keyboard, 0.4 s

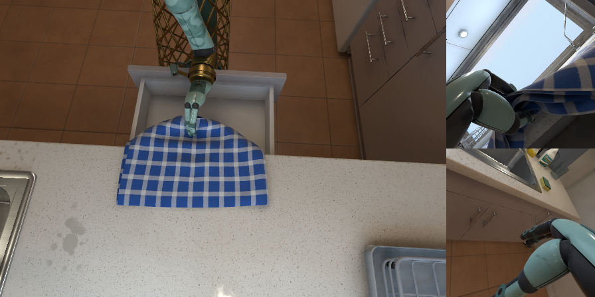R -458 415 560, 0 100 0, -74 0 -67, 81, tips 13 -10 103, 18 89 104, 3 90 105. L -63 549 240, -4 67 -74, 4 74 67, 0, tips 15 -34 103, 18 -46 105, 8 -46 105. Camera 1457, 1 94 34, 100 -1 0

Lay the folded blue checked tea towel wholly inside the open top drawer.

L> d8 f2 w54 i15 l1 thumb 1 -2 -2 index -1 2 -1 middle -1 1 0
